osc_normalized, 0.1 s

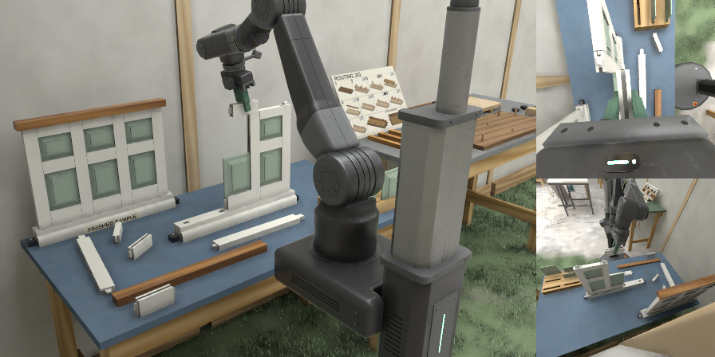R 666 -163 414, 0 -26 -97, -100 0 0, 19. Base. Camera -674 817 821, 73 -58 -37, -63 -78 0

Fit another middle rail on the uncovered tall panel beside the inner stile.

[0.037, 0.002, 0.001, 0.000, 0.000, 0.000, 1.00, 0.000, 0.000, 0.000]
